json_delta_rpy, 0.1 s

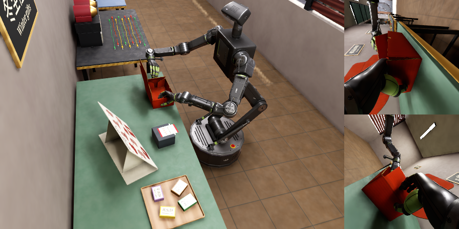R 561 -139 92, 25 64 -73, -27 77 58, 44, tips 15 17 124, 20 70 124, 4 80 125, -12 77 122, -27 80 109. L 560 106 37, 75 -11 -65, 5 99 -12, 15, tips 14 -30 124, 21 -60 125, 4 -60 124, -12 -59 122, -27 -60 109. Base. Camera 866 1431 1198, -20 -70 -68, -97 25 3

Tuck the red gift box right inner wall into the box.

{"right": {"position": {"x": -0.5, "y": 3.1, "z": -0.1}, "rotation": {"roll": -1.4, "pitch": 0.3, "yaw": -0.4}, "grip": 0.63, "thumb": {"thumb_x": -0.1, "thumb_y": -2.9, "thumb_z": -0.7}, "index": {"index_x": -0.1, "index_y": 4.7, "index_z": -0.6}, "ring": {"ring_x": 0.0, "ring_y": 2.9, "ring_z": 0.0}, "little": {"little_x": 0.0, "little_y": 1.9, "little_z": 0.0}}, "left": {"position": {"x": 0.0, "y": 0.5, "z": -0.1}, "grip": 0.13}}
